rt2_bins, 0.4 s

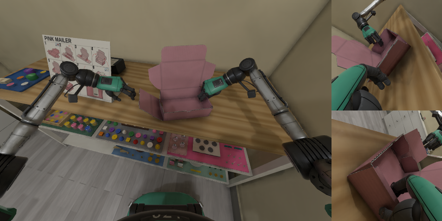R 578 -207 41, 36 10 -93, -27 96 0, 3, tips 18 44 122, 22 62 124, 9 60 125, -10 44 56, -22 42 51. L 543 197 74, 28 -23 -93, 1 97 -24, 59, tips 15 -9 124, 24 -83 125, 6 -84 125, -10 -41 66, -21 -39 59. Base. Head 0 41. Camera 138 0 441, 66 0 -75, 0 -100 0

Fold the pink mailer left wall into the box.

0 127 128 128 128 128 128 255 129 129 128 128 129 129 128 128 128 128 128 128 128 128 128 129 110 115 128 128 128 127 128 124 128 128 130 128 128 130 128 128 128 128 128 128 128 128 128 128 128 128
